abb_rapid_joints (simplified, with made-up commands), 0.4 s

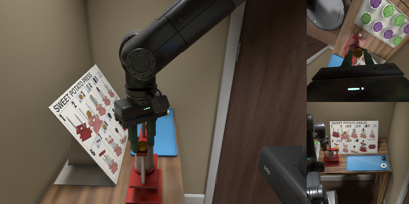R joints -2 35 94 0 51 62, 518 -53 193, 0 0 -100, 87 50 0, 34. Torso joints 482. Base. Camera 511 359 498, -4 -90 -43, -100 5 0
MoveAbsJ [-1.5,35.2,93.8,-0.2,51.0,61.8], v10, fine, tool0;
g_MoveTo 34.2;
Set_torso [482.1];
Set_base [0.0,0.0,0.0];

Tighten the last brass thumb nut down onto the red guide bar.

MoveAbsJ [-1.5,35.2,93.8,-0.1,50.9,6.8], v10, fine, tool0;
Set_base [0.0,0.1,0.0];
